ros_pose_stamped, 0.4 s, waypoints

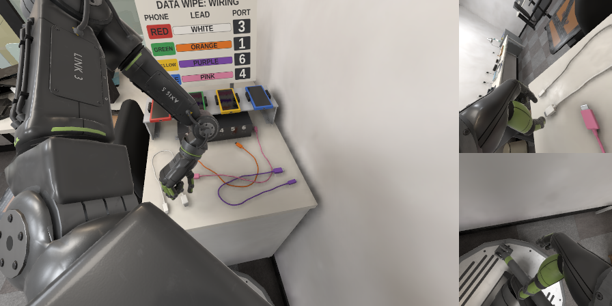R 43 -219 411, 13 57 -81, 9 -82 -57, 96, tips 15 -12 123, 21 106 124, 4 106 125, -13 107 122, -28 104 102. L 209 319 934, -16 -26 -95, 87 -49 -1, 21, tips 16 -22 124, 15 -72 126, 6 -44 74, -10 -40 66, -21 -39 60. Base. Head 37 50. Camera 82 47 1433, 52 38 -77, 60 -80 0
right_pose: {position: {x: 0.0434, y: -0.2194, z: 0.4111}, orientation: {x: -0.951, y: -0.024, z: -0.074, w: 0.300}}
right_gripper: {position: 0.0960}
right_thumb: {thumb_x: 0.0150, thumb_y: -0.0121, thumb_z: 0.1231}
right_index: {index_x: 0.0211, index_y: 0.1057, index_z: 0.1242}
right_middle: {middle_x: 0.0040, middle_y: 0.1064, middle_z: 0.1253}
right_ring: {ring_x: -0.0125, ring_y: 0.1067, ring_z: 0.1216}
right_little: {little_x: -0.0281, little_y: 0.1044, little_z: 0.1022}
left_pose: {position: {x: 0.2093, y: 0.3192, z: 0.9337}, orientation: {x: 0.852, y: 0.501, z: -0.136, w: 0.073}}
left_gripper: {position: 0.0211}
left_thumb: {thumb_x: 0.0156, thumb_y: -0.0219, thumb_z: 0.1242}
left_index: {index_x: 0.0149, index_y: -0.0724, index_z: 0.1259}
left_middle: {middle_x: 0.0060, middle_y: -0.0436, middle_z: 0.0740}
left_ring: {ring_x: -0.0100, ring_y: -0.0398, ring_z: 0.0658}
left_little: {little_x: -0.0212, little_y: -0.0389, little_z: 0.0596}
base: {forward: 0.0000, left: 0.0000, turn_left: 0.000}
head: {pan: 0.639, tilt: 0.873}

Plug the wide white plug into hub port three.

right_pose: {position: {x: 0.0431, y: -0.2189, z: 0.4111}, orientation: {x: -0.951, y: -0.024, z: -0.074, w: 0.300}}
right_thumb: {thumb_x: 0.0149, thumb_y: -0.0120, thumb_z: 0.1231}
right_index: {index_x: 0.0211, index_y: 0.1056, index_z: 0.1243}
right_ring: {ring_x: -0.0126, ring_y: 0.1067, ring_z: 0.1216}
left_pose: {position: {x: 0.2148, y: 0.3224, z: 0.8923}, orientation: {x: 0.855, y: 0.499, z: -0.122, w: 0.075}}
left_gripper: {position: 0.0205}
left_thumb: {thumb_x: 0.0156, thumb_y: -0.0212, thumb_z: 0.1242}
left_index: {index_x: 0.0148, index_y: -0.0722, index_z: 0.1256}
left_middle: {middle_x: 0.0060, middle_y: -0.0434, middle_z: 0.0739}
left_ring: {ring_x: -0.0101, ring_y: -0.0404, ring_z: 0.0656}
left_little: {little_x: -0.0210, little_y: -0.0393, little_z: 0.0595}
base: {forward: 0.0001, left: 0.0001, turn_left: 0.000}
